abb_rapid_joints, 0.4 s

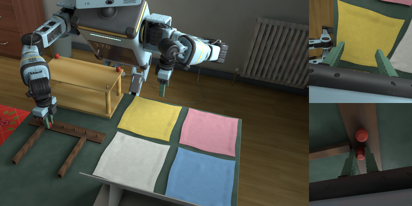R joints 124 7 -93 51 90 -87 -46, 664 -73 24, 1 0 -100, -100 -1 -1, 20. L joints 137 78 -80 121 103 -107 -44, 410 384 169, -1 0 -100, 100 0 -1, 70. Torso joints 263. Base. Camera 1453 595 981, -74 -18 -65, -29 96 7
T_ROB_R: MoveAbsJ [124.4,7.2,-92.9,51.4,90.5,-86.7,-46.5], vmax, fine, tool0;
T_ROB_R: g_MoveTo 19.8;
T_ROB_L: MoveAbsJ [136.6,77.7,-79.6,120.7,103.5,-106.9,-44.5], vmax, fine, tool0;
T_ROB_L: g_MoveTo 69.9;
Set_torso [262.7];
Set_base [0.0,0.0,0.0];

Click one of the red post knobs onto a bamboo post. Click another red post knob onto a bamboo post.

T_ROB_R: MoveAbsJ [127.0,7.9,-91.3,53.1,91.2,-89.7,-45.6], vmax, fine, tool0;
T_ROB_R: g_MoveTo 0.2;
Set_base [0.2,0.2,0.0];
